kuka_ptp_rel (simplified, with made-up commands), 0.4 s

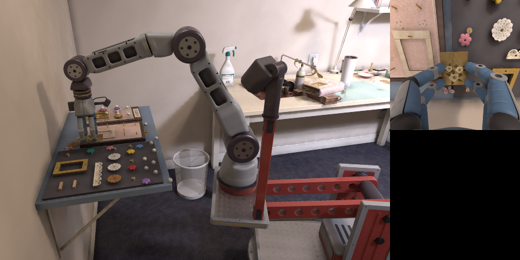R joints -10 23 85 1 73 -101, 879 101 884, 0 1 -100, -36 93 1, 37, tips 18 -26 146, 18 27 146, -18 27 146, -18 -28 146. Torso joints 153. Base. Camera 387 1019 1382, 9 -89 -44, -99 -11 0

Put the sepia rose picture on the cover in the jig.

PTP_REL {A1 7.92, A2 0.19, A3 0.75, A4 0.32, A5 -0.91, A6 -7.55}
GRIP(21.7)
